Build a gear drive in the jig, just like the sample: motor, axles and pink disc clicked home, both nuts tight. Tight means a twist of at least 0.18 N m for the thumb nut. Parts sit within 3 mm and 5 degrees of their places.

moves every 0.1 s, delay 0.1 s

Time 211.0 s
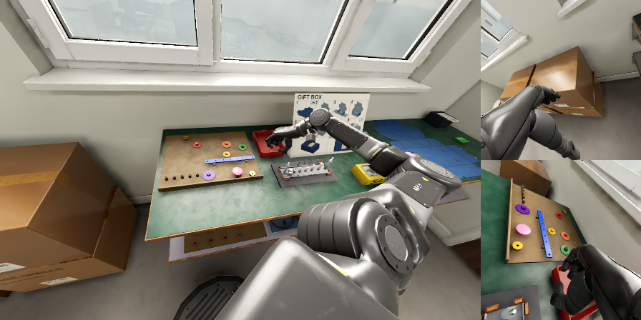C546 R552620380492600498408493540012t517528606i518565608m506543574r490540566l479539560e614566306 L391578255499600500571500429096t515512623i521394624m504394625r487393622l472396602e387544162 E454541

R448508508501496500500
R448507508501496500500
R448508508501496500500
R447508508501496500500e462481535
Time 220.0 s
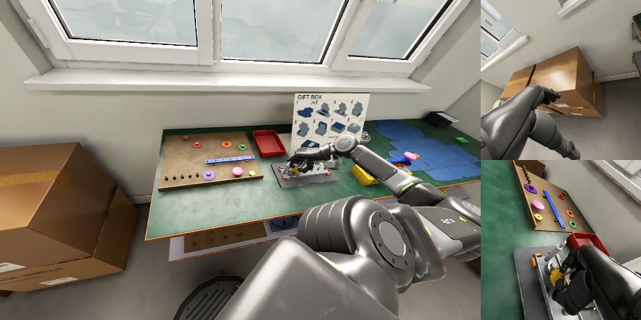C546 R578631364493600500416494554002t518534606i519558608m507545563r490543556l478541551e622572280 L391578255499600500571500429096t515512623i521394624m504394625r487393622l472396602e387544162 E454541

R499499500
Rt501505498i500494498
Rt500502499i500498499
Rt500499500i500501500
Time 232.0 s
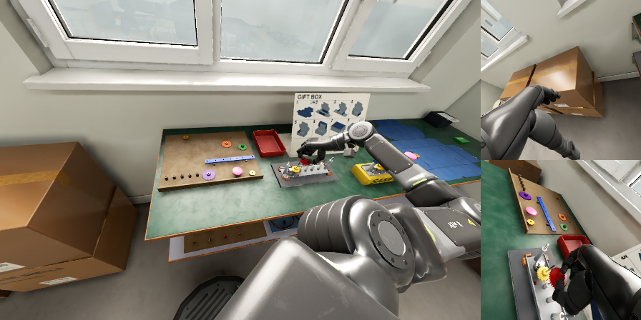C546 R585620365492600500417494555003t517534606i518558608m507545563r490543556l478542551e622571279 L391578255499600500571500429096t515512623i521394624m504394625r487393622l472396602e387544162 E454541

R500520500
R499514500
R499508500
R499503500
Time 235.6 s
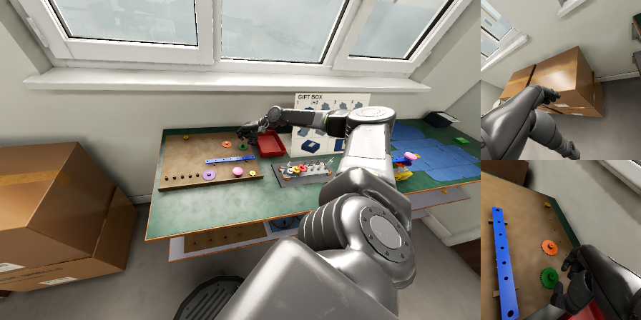C547 R522631402493600500416494555012t517528607i518566608m507543574r490541566l479539560e591553334 L391578255500600500571500429096t515512623i521394624m504394625r487393622l472396602e388544161 E454541

hold
hold
hold
hold
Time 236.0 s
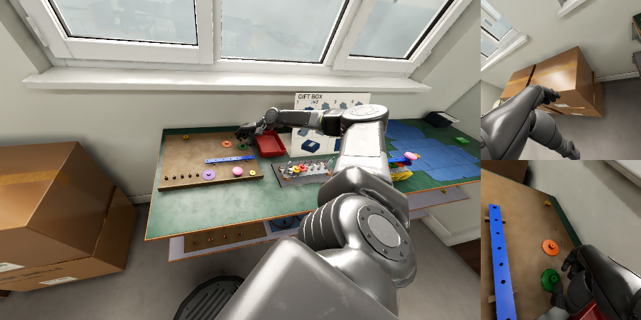C547 R521633403493600500416494555012t517528607i518566608m507543574r490541566l479539560e588553335 L391577255500600500571500429096t515512623i521394624m504394625r487393622l472396602e388544162 E454541

hold
R501499499
R501498498
R501498498
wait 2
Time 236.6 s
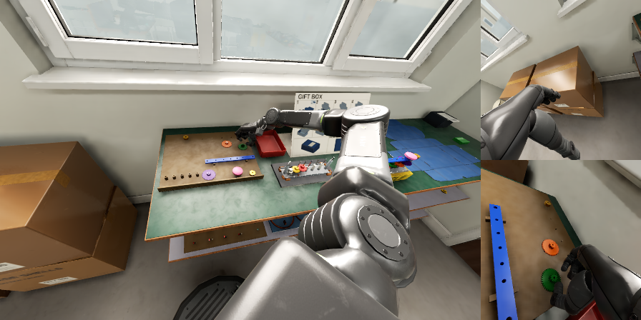C547 R522633403492600500417493555012t517528607i518566608m507543574r490541566l479539560e588553335 L391577255500600500571500429096t515512623i521394624m504394625r487393622l472396602e388544161 E454541

hold
R498504497500499500500
R497509495
R497511496
R499509498
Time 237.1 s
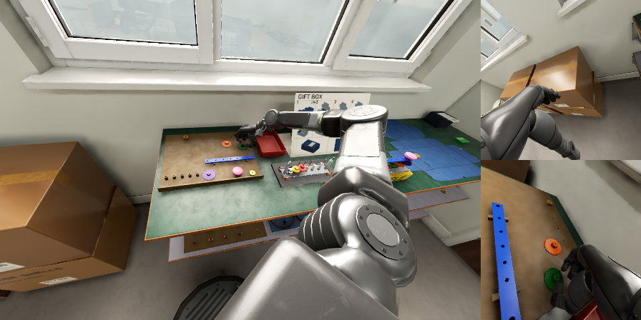C547 R521634402493600500416494554012t517528607i518566608m507543574r490541566l479539560e588554336 L391577255500600500571500429096t515512623i521394624m504394625r487393622l472396602e388544162 E454541

R500505499
hold
hold
Rt500505500i500495500
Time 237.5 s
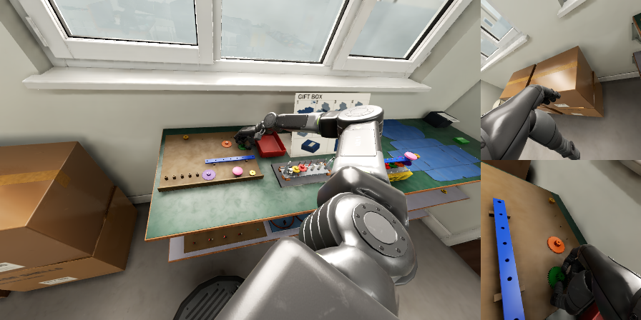C547 R521638402492600500416494554012t517528607i518566608m507543574r490541566l479539560e587554336 L391577255500600500571500429096t515512623i521394624m504394625r487393622l472396602e388544162 E454541

hold
Ri500495500
Ri501495500
Rt500501500i501495500
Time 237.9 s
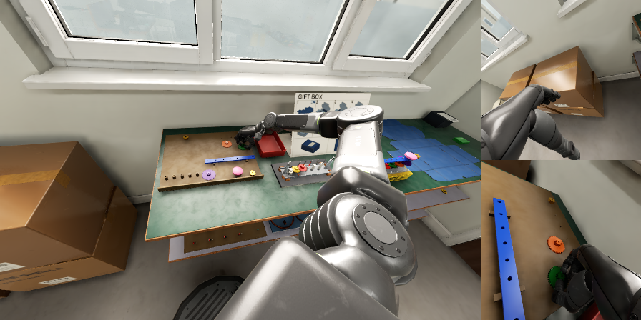C547 R521638402493600500416494554005t517533606i518561608m507543574r490541566l479539560e587554336 L391577255500600500571500429096t515512623i521394624m504394625r487393622l472396602e388544162 E454541

Rt500497500i500499500
Rt500500498i500498498m500500499r500500499l500500499
Rt501504497i501496497m500500497r500500497l500500497
Rt501507497i501493496l501500497
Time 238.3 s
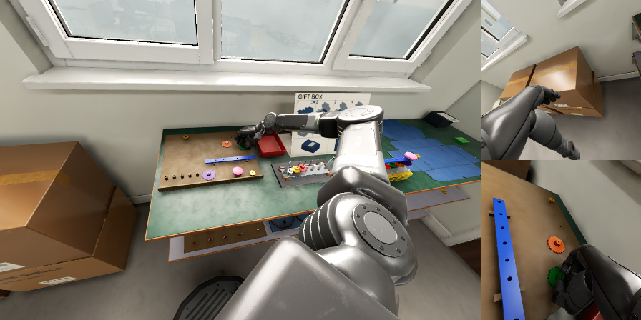C547 R521638402493600500416494554005t517531606i518559607m507543574r490541565l478539559e587554336 L391577255500600500571500429096t515512623i521394624m504394625r487393622l472396602e388544161 E454541

Ri501494497m500500497r500500497
Rt500504499i501495498m500500497r500500497l501501498
R500497499t500502500i501497500m500500497l501501498
R500494499m500500497r500500497l500500498
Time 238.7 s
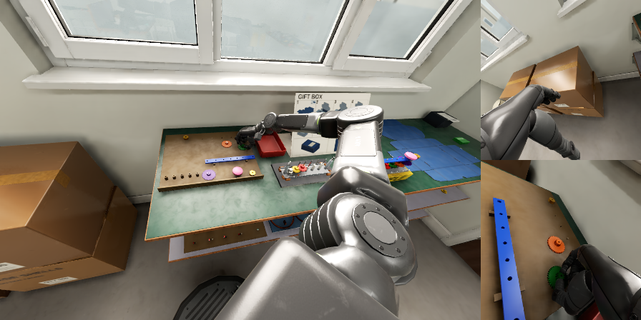C547 R521638402493600500416494554002t518534606i519558607m507543569r490540562l479540556e587554336 L391577255500600500571500429096t515512623i521394624m504394625r487393622l472396602e388544162 E454541

R500489499i500497499m500500497r500500497l500500498
R507481496i500496498r500501498
R518473491
R531472484m500501499r500501499l500501499
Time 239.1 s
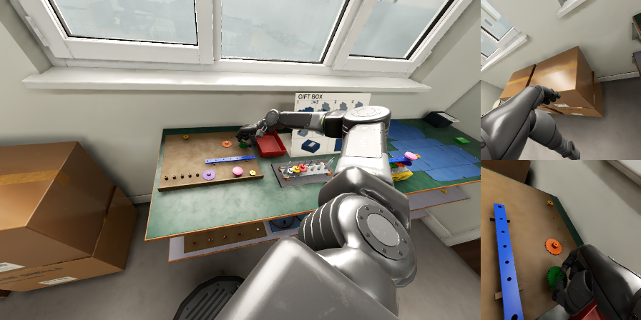C547 R523633401493600500416494554003t518533606i518558608m507543566r490541559l479540553e589553334 L391578255500600500571500429096t515512623i521394624m504394625r487393622l472396602e388544161 E454541

R540477479
R546481477t500503498i501495497m500501498r499501499l500501499
R547484476t500504498r499501498l500501499e535507462
R548485476t500505497i501494497m500500498e531506461
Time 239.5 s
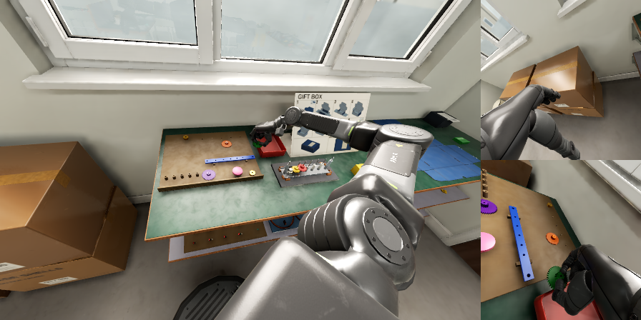C547 R539624393492600501416493554003t518534606i518558608m507545565r490542558l478541552e604556321 L391577255500600500571500429096t515512623i521394624m504394625r487393622l472396602e387544162 E454541

R548485476r500501498l500500499
R548486476t500506497i501493497l500500499
R547486476i501493496m500501499
R548486477t501507497i502491496
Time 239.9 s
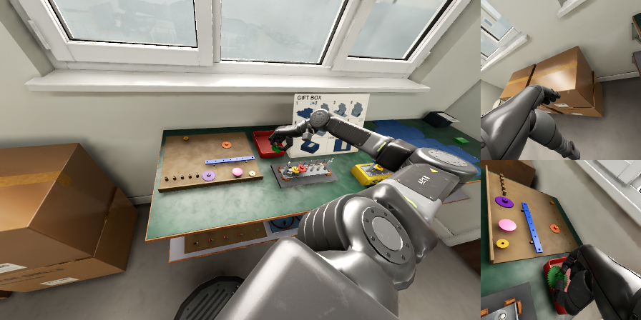C546 R559619383492600501416493554003t517534606i518558608m507544563r490543556l478542551e615560305 L391579255500600500571500429096t515512623i521394624m504394625r487393622l472396602e387545162 E454541

R547486477
R548486477
R547488477
R541494479
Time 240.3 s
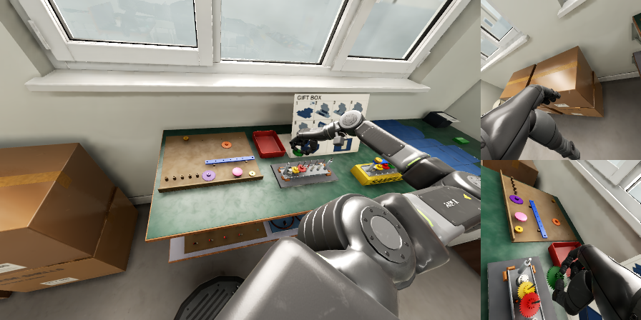C546 R577614375492600501416493554003t518534606i519557608m507545563r490543556l478542551e621562289 L391578255500600500571500429096t515512623i521394624m504394625r487393622l472396602e387545162 E454541

R533502484
R520506490
R508506496t500505498i500494497
R501503499t500503498i500496498
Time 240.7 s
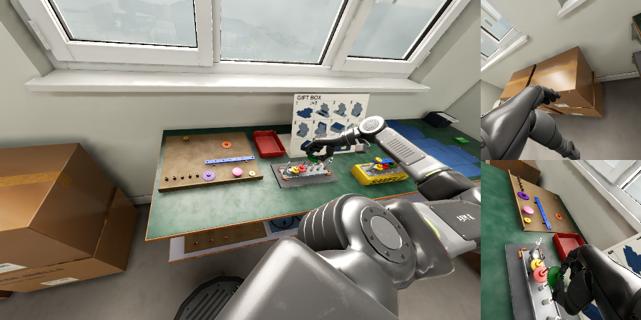C546 R591614368492600501416493554003t518534606i519557608m507545562r490543556l478542551e623563281 L391578255499600500571500429096t515512623i521394624m504394625r487393622l472396602e387545162 E454541

Rm500499501r500500501l501500501
Rm500499502
Rr500500502
hold
hold
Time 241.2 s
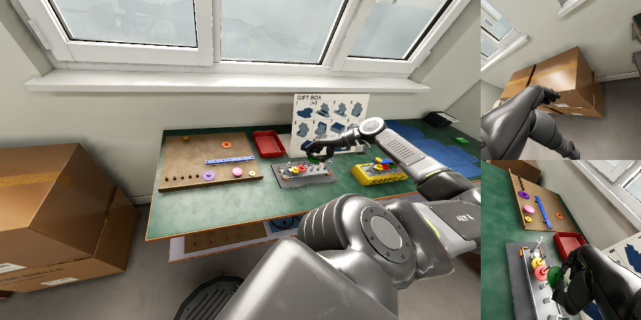C546 R592615367492600500416493554003t517534606i519558608m507544564r490543557l478542552e623564281 L391578255499600500571500429096t515512623i521394624m504394625r487393622l472396602e387545162 E454541

R498499500
R497500501
hold
hold
hold
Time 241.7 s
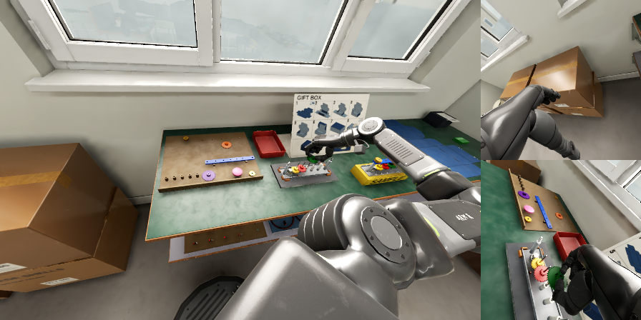C546 R592616368492600500416493554003t517534606i519558608m507544564r490543558l478542552e623564281 L391578255499600500571500429096t515512623i521394624m504394625r487393622l472396602e387545162 E454541

hold
R500501499
R500503500
R500504500
R499504500
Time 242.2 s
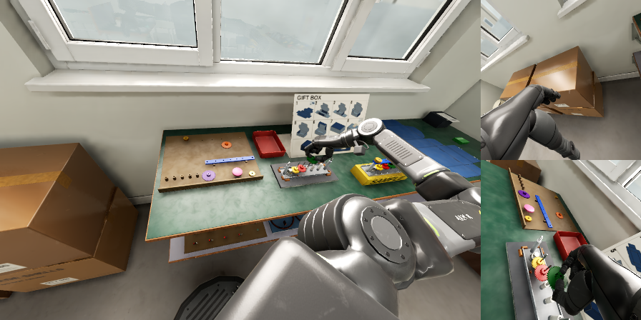C546 R592617368492600500416493554003t517534606i519558608m507544564r490543558l478542552e623564281 L391578255499600500571500429096t515512623i521394624m504394625r487393622l472396602e387545162 E454541

R499504500
R499503500
hold
hold
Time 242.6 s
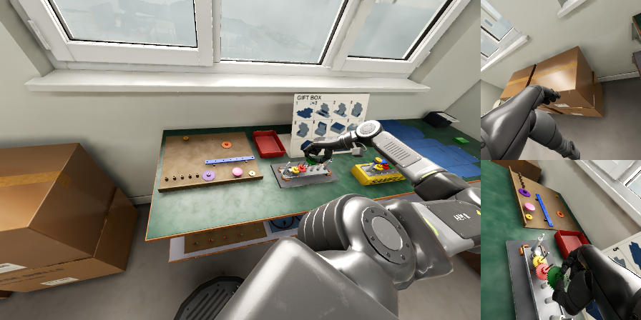C546 R592618368492600500416493554003t517534606i519558608m507544564r490543558l478542552e623564281 L391578255499600500571500429096t515512623i521394624m504394625r487393622l472396602e387545162 E454541

hold
R500508500e499506499
R500516500e498511501
R500519500e498510502
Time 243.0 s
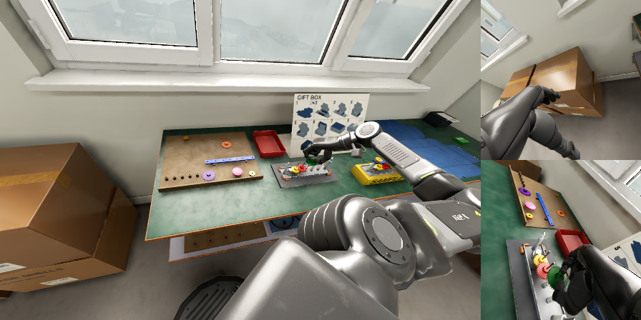C546 R592620368492600500416493554003t517534606i519558608m507544564r490543558l478542552e623565281 L391578255499600500571500429096t515512623i521394624m504394625r487393622l472396602e387545162 E454541

R500516500e499504503
R499512500e499505501
R499508500e499504502
hold
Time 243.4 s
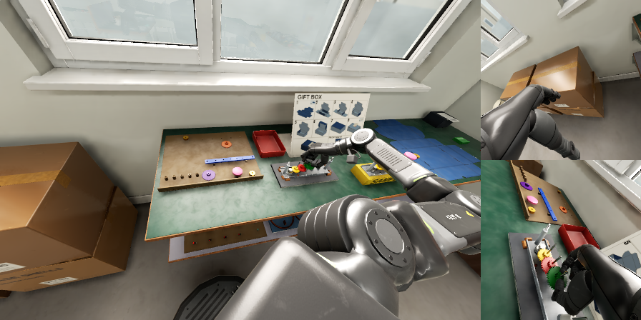C546 R593627367492600500416493554003t517534606i519558608m507544564r490543558l478542552e623568282 L391577255499600500571500429096t515512623i521394624m504394625r487393622l472396602e387544162 E454541

hold
hold
R499499499
Rt500502499i500497498m500500501
Rt500501500i500499500m500500501
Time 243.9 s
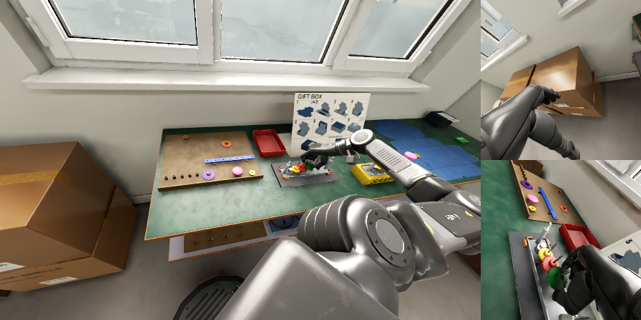C547 R593627367492600500416493554003t517534606i519558608m507544564r490543558l478542552e623568281 L391577255499600500571500429096t515512623i521394624m504394625r487393622l472396602e387544162 E454541

Rt500499500i500501500m500500499
Rt500498500i500501500m500500499
Rt500498500i500502499
Rt500497501i500502500
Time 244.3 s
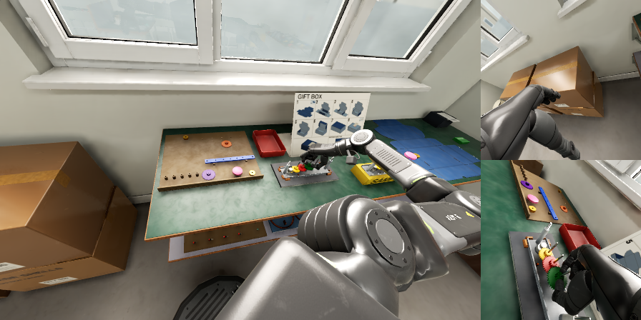C547 R593627367492600500416493554005t517532607i518559609m507544564r490543558l478542552e623568281 L391577255499600500571500429096t515512623i521394624m504394625r487393622l472396602e387544162 E454541

Rt500495500i500507500m500500502r500499501l500499501
Rt500497500i499506500m500499505r500500503l500498504
Rt500499499i499504499m500499507r500498506l500499503
Rm500500506l500500503
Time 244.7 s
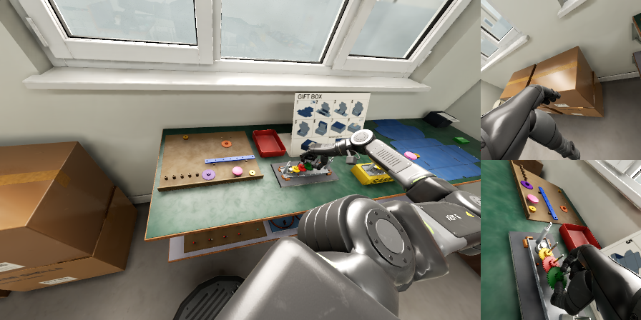C547 R593627367492600500416493554012t517528607i518565608m507544566r490542559l478541553e623568281 L391577255499600500571500429096t515512623i521394624m504394625r487393622l472396602e387544162 E454541

R499496500m500500505r500500502l500500503
R499483500r500500502l500500502
R496469501r500500502l500500502
R484466506
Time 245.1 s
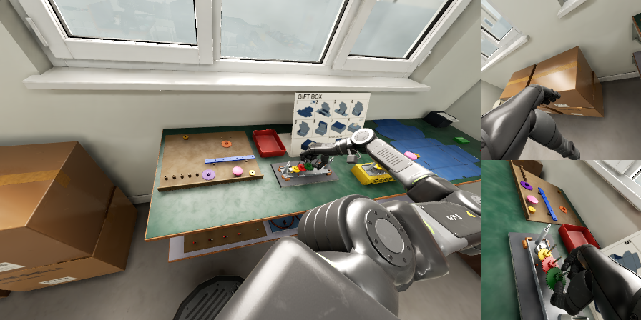C547 R593625367492600500416493554012t517528606i517566608m507543573r490541564l478540557e623567281 L391577255499600500571500429096t515512623i521394624m504394625r487393622l472396602e387544162 E454541

R470472512l501500501
R458485517
R452498520l501499501
R450506521r500499501
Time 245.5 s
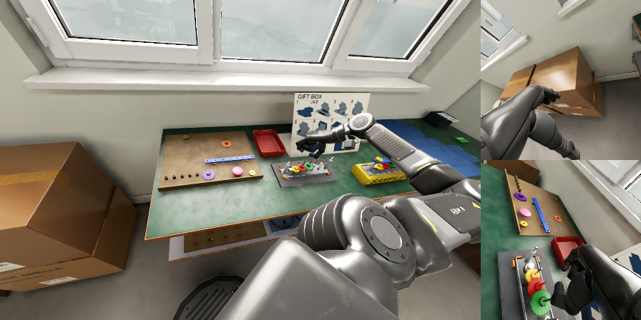C547 R582614372492600500416494554012t517528606i517566608m507543574r490541565l478540559e622562286 L391577255499600500571500429096t515512623i521394624m504394625r487393622l472396602e387544162 E454541

R450508520
R450508520
R451507520
R451507519
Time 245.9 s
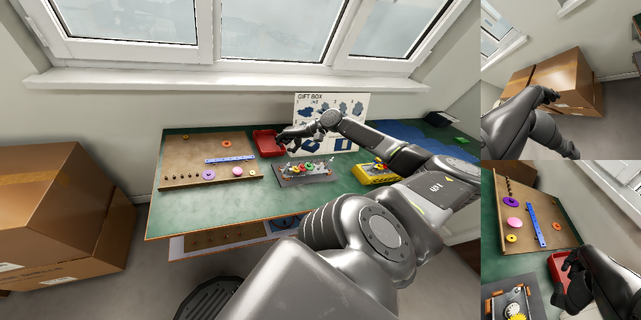C547 R561617381493600500416494554012t517528606i517566608m507543574r490540566l479539559e618559301 L391577255499600500571500429096t515512623i521394624m504394625r487393622l472396602e387544162 E454541

R451508519
R450508520
R451507520
R450507520
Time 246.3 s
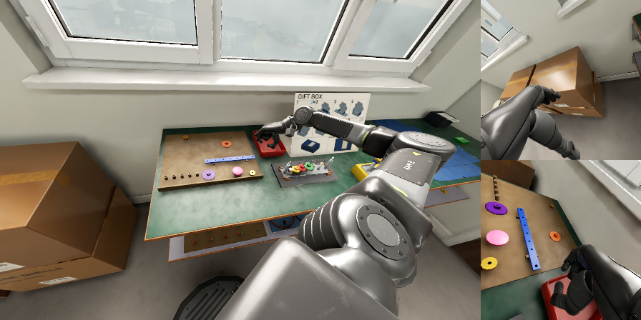C547 R544620388493600500416494554012t517528606i517566608m507543574r490540566l479539559e608556316 L391577255499600500571500429096t515512623i521394624m504394625r487393622l472396602e387544162 E454541

R451508519
R451507519
R453508519e459494531
R454509518
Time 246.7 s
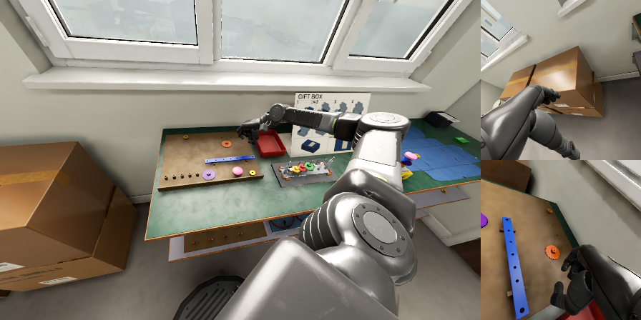C547 R520625398493600500416494554012t517528606i517566608m507543574r490540566l479539559e594554331 L391577255499600500571500429096t515512623i521394624m504394625r487393622l472396602e388544162 E454541

R458510517501501500500
R468515512
R479514508
R492509503
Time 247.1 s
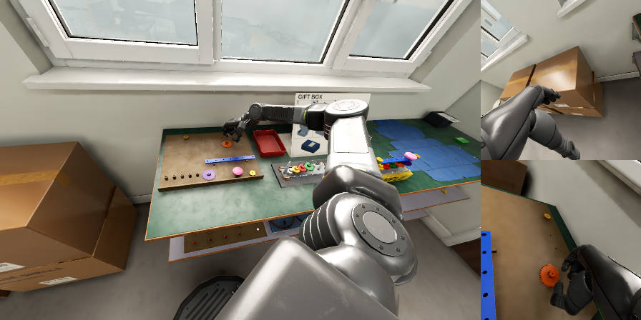C547 R503630405493600499416494554012t517528606i517566608m507543574r490540566l479539559e577554341 L391578255500600500571500429096t515512623i521394624m504394625r487393622l472396602e388544161 E454541

R498502500
hold
hold
hold
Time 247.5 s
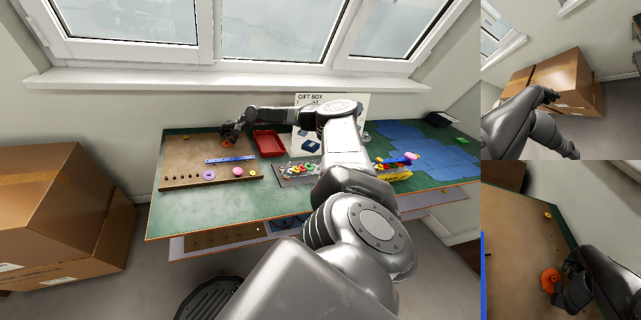C547 R501633406493600500416494555012t517528606i517566608m507543574r490540566l479539559e574555343 L391578255500600500571500429096t515512623i521394624m504394625r487393622l472396602e388544161 E454541

hold
R501498499
R502498499
hold
hold
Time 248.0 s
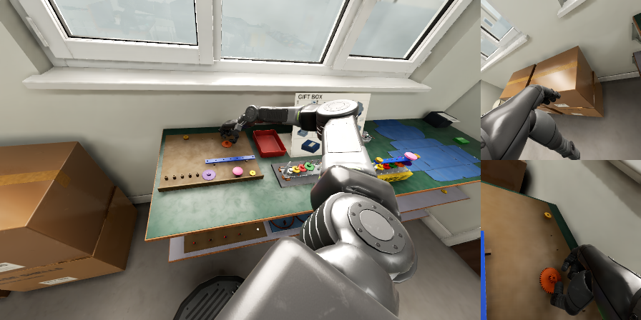C547 R501633406493600500416494555012t517528606i517566608m507543574r490540566l479539559e574555342 L391578255500600500571500429096t515512623i521394624m504394625r487393622l472396602e388544161 E454541

hold
R498504496
R497509494
R498511495
R500509497
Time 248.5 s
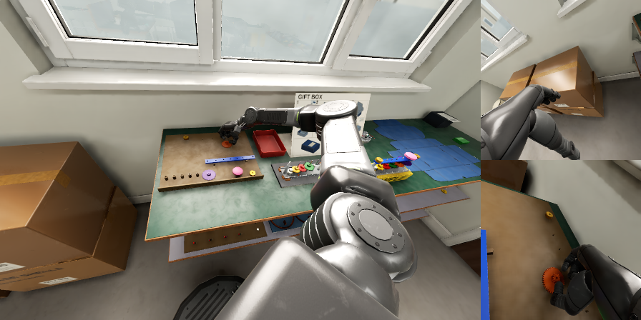C547 R501634405493600500416494554012t517528606i517566608m507543574r490540566l479539559e574556343 L391578255500600500571500429096t515512623i521394624m504394625r487393622l472396602e388544161 E454541

R500505499
hold
hold
hold
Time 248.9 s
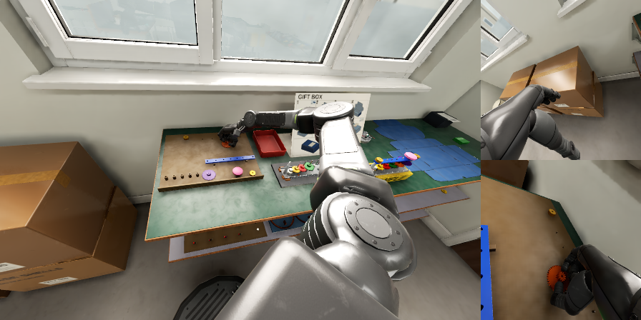C547 R500638405493600500416494555012t517528606i517566608m507543574r490540566l479539559e573557343 L391578255500600500571500429096t515512623i521394624m504394625r487393622l472396602e388544161 E454541

Rt500505500i500495500
hold
hold
Ri500495500
Ri500495500
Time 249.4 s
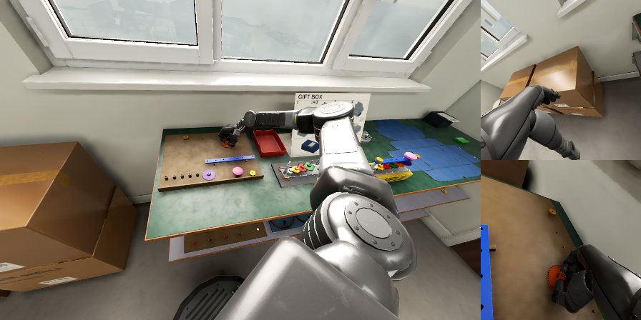C547 R500638405493600500416494555005t517533606i518561608m507543574r490540566l479539559e573557343 L391578255500600500571500429096t515512623i521394624m504394625r487393622l472396602e388544161 E454541

Rt500499500i500498500
Rt500500499i500499498r500500499
Rt501504498i501496497m500500497r500500497l500500498
Rt501506497i501494497
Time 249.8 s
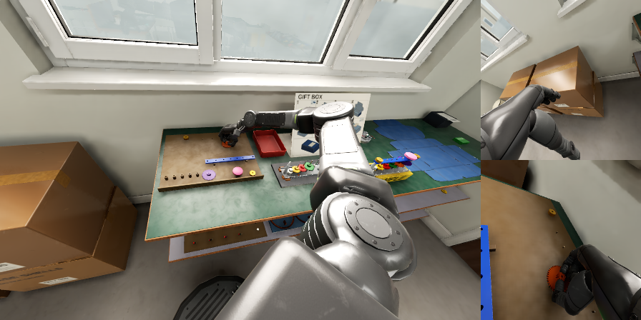C547 R500638405493600500416494555004t517532606i518559607m507543574r490540566l479539559e573557343 L391578255500600500571500429096t515512623i521394624m504394625r487393622l472396602e388544161 E454541

Rm500500497r500500497l501500497
Rt500507497i501493497m500500497r500500497
R500497499i501493497m500500497r500500497l501501498
R500494499m500500497r500500497l500500498
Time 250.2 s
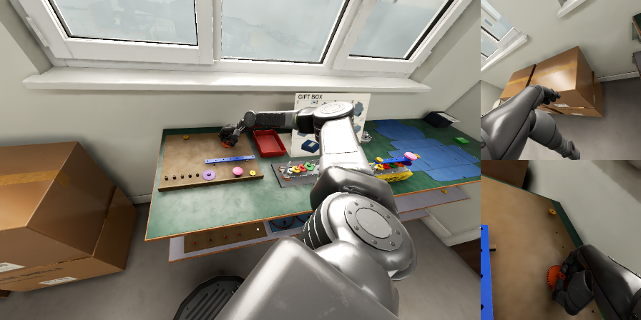C547 R500638405493600500416494555002t518534605i518558607m507544569r490540562l479539556e573557343 L391578255500600500571500429096t515512623i521394624m504394625r487393622l472396602e388544161 E454541

R501488499m500500497r500500497l500500498
R508481496
R520474492m500500497r500501497l500501498
R534474487
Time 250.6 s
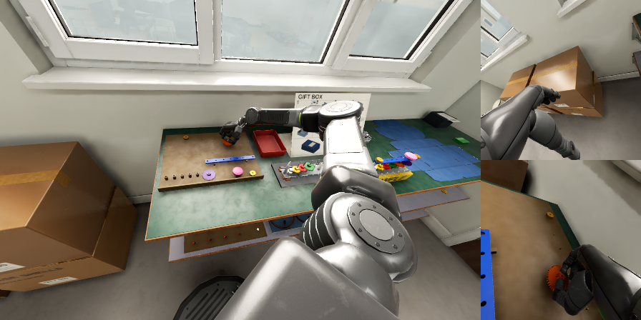C547 R503633404493600500416494555002t518534606i518558608m507544566r490540559l479540554e576555342 L391578255500600500571500429096t515512623i521394624m504394625r487393622l472396602e388544161 E454541

R545479483
R550485481m500501498r500501499l500501498
R551488481
R552488480
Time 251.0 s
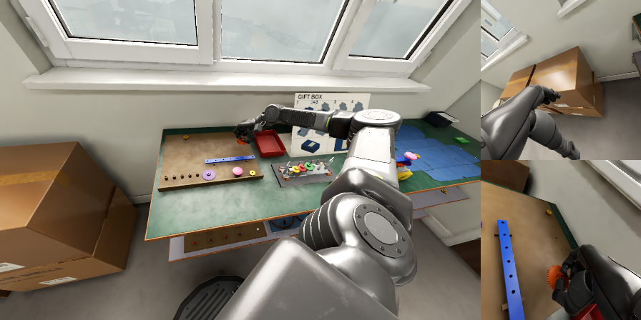C547 R521625397493600501417493555002t518534606i518558608m507544563r490541557l478541552e593554332 L391578255500600500571500429096t515512623i521394624m504394625r487393622l472396602e387544161 E454541

R552488480r499501499e537507463
R551489480e533511462 Le500502501
R551489481
R551488481
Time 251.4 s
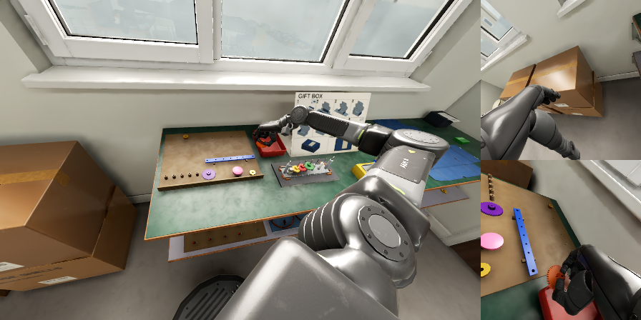C547 R541620390493600501417494555002t518534606i518558608m507545563r490542556l478541551e609556316 L391577254500600500571500429096t515512623i521394624m504394625r487393622l472396602e387544162 E454541

R552489481
R551489481
R551489481e515511465
R551489481e512511467
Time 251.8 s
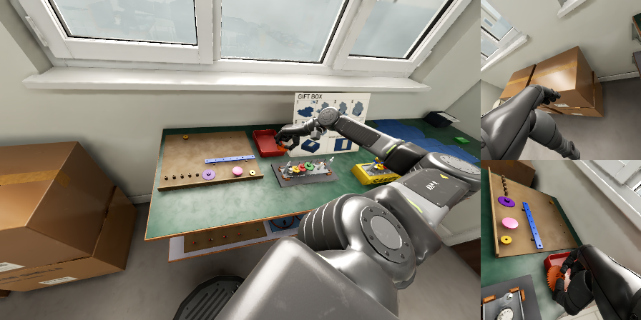C547 R565616381492600501416493555002t518534606i518558608m507545563r490542556l478541551e618560301 L391577255500600500571500429096t515512623i521394624m504394625r487393622l472396602e387545162 E454541

R551489481e510505470
R551489481e508502473
R551491482
R544497484
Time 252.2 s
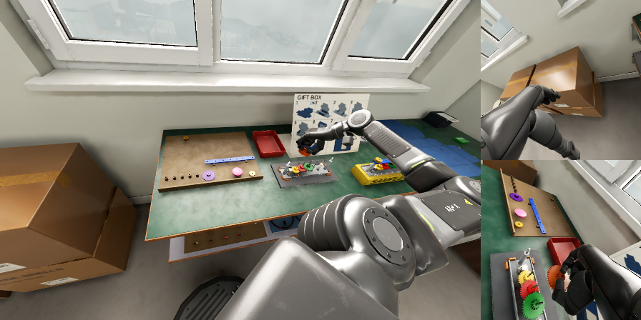C546 R584613374492600501416493555002t518534606i518558608m507545563r490542556l478541551e622564288 L391578255499600500571500429096t515512623i521394624m504394625r487393622l472396602e387545162 E454541

R534503487
R522508492
R509507497500500500500
R502504499
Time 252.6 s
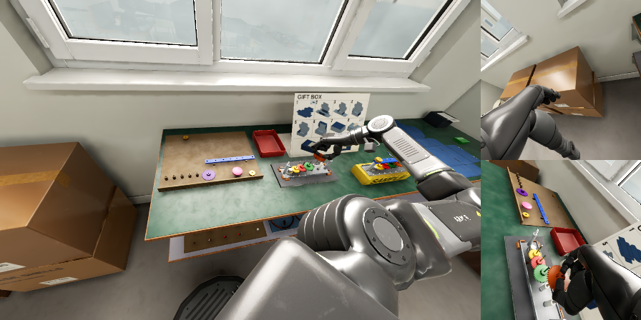C546 R600614368492600500416493555002t518534606i518558608m507545563r490542556l478541551e623565282 L391577255499600500571500429096t515512623i521394624m504394625r487393622l472396602e387545162 E454541

hold
hold
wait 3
R497499501
hold
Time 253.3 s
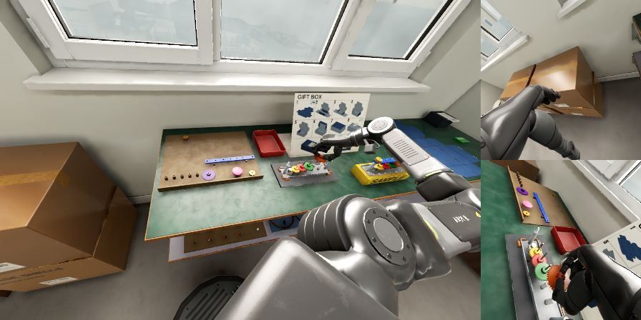C546 R600615368492600500416493555002t518534606i518558608m507545563r490542556l478541551e623565281 L391578255499600500571500429096t515512623i521394624m504394625r487393622l472396602e387545162 E454541

hold
hold
R499500500
R499502500
R499504500
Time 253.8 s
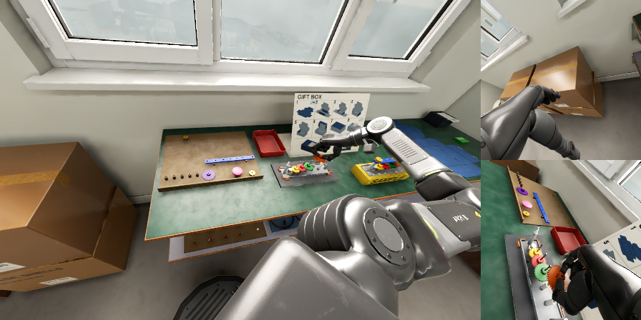C546 R600615369492600500416493554002t518534606i518558608m507545563r490542556l478541551e623565282 L391578255499600500571500429096t515512623i521394624m504394625r487393622l472396602e387545162 E454541

R499504500
R499503500
R499503500
R499503500
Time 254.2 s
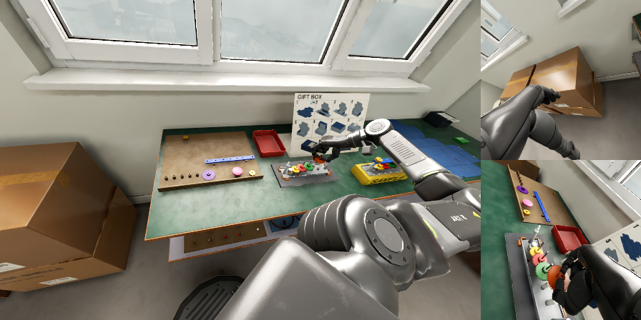C546 R600617369492600500416493555002t518534606i518558608m507545563r490542556l478541551e623566282 L391578255499600500571500429096t515512623i521394624m504394625r487393622l472396602e387545162 E454541

hold
hold
hold
R499511500
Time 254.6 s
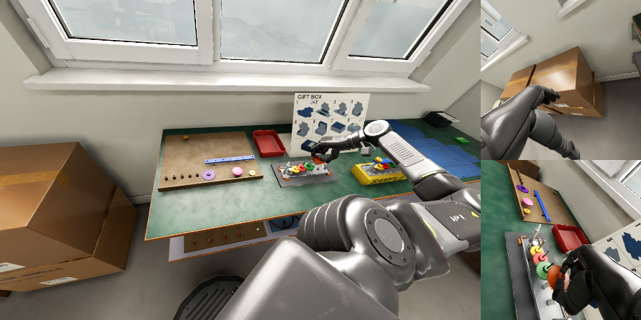C546 R600618369492600500416493555002t518534606i518558608m507545563r490542556l478541551e623566282 L391578255499600500571500429096t515512623i521394624m504394625r487393622l472396602e387545162 E454541

R500523500
R500521500
R499511500
R498504499
